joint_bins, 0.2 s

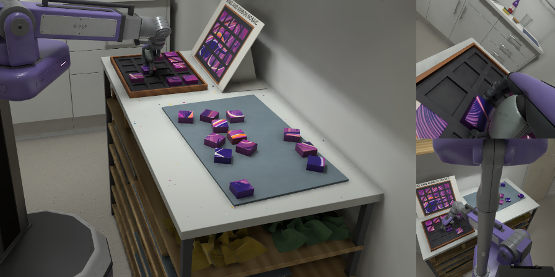R joints -45 79 50 38 -74 -87, 344 456 35, 0 0 -100, -54 84 0, 49, tips 15 13 122, 24 78 123, 6 78 123, -8 28 65, -17 30 56. Torso joints 695. Base. Camera 916 -1380 827, -15 85 -50, 98 20 5

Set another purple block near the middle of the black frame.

128 131 127 127 125 130 169 128 124 128 128 133 128 128 133 128 128 128 132 127 128 132 128 128 128 128
